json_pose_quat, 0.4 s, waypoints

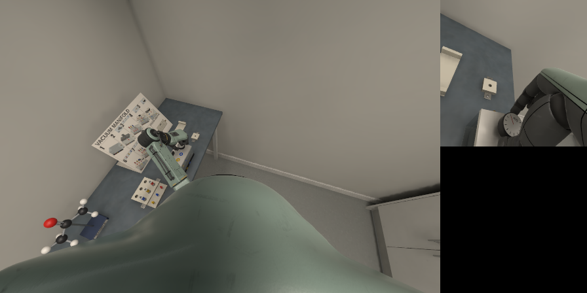R 541 280 1001, 1 -2 -100, 80 -60 2, 26, tips 19 24 149, 20 83 150, 8 54 76, -14 52 67. Base. Camera 98 7 1749, 52 4 -86, 9 -100 0
{"arm": {"position": [0.541, 0.280, 1.001], "rotation": [0.010, 0.894, 0.447, 0.002], "gripper": 0.026, "thumb": [0.019, 0.024, 0.149], "index": [0.020, 0.083, 0.150], "middle": [0.008, 0.054, 0.076], "ring": [-0.014, 0.052, 0.067]}, "base": [0.000, 0.000, 0.000]}

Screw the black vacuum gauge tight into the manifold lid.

{"arm": {"position": [0.542, 0.280, 1.001], "rotation": [0.008, 0.712, 0.702, 0.007], "gripper": 0.032, "thumb": [0.019, 0.020, 0.149], "index": [0.020, 0.090, 0.150], "middle": [0.008, 0.053, 0.084], "ring": [-0.014, 0.050, 0.076]}}
